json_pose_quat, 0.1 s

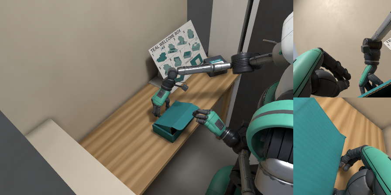R 541 -19 48, -1 0 -100, 26 97 -1, 45, tips 15 17 124, 24 77 126, 6 77 126, -10 40 66, -21 39 60. L 340 5 163, 93 -12 -36, -36 4 -93, 0, tips 15 -40 125, 24 -51 126, 7 -51 126, -10 -40 66, -21 -40 59. Base. Camera 108 590 910, 47 -54 -70, -82 -55 -13
{"right": {"position": [0.541, -0.019, 0.048], "rotation": [0.007, -0.130, -0.991, 0.003], "gripper": 0.045, "thumb": [0.015, 0.017, 0.124], "index": [0.024, 0.077, 0.126], "middle": [0.006, 0.077, 0.126], "ring": [-0.010, 0.040, 0.066], "little": [-0.021, 0.039, 0.060]}, "left": {"position": [0.340, 0.005, 0.163], "rotation": [0.371, -0.546, 0.617, -0.427], "gripper": 0.000, "thumb": [0.015, -0.040, 0.125], "index": [0.024, -0.051, 0.126], "middle": [0.007, -0.051, 0.126], "ring": [-0.010, -0.040, 0.066], "little": [-0.021, -0.040, 0.059]}, "base": [0.000, 0.000, 0.000]}

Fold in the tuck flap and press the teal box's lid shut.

{"right": {"thumb": [0.015, 0.016, 0.124], "ring": [-0.010, 0.040, 0.065], "little": [-0.021, 0.039, 0.059]}, "left": {"position": [0.339, 0.005, 0.160], "rotation": [0.378, -0.541, 0.614, -0.433], "thumb": [0.017, -0.062, 0.116], "index": [0.020, -0.040, 0.121], "middle": [0.006, -0.041, 0.120], "ring": [-0.010, -0.040, 0.063], "little": [-0.021, -0.040, 0.057]}}
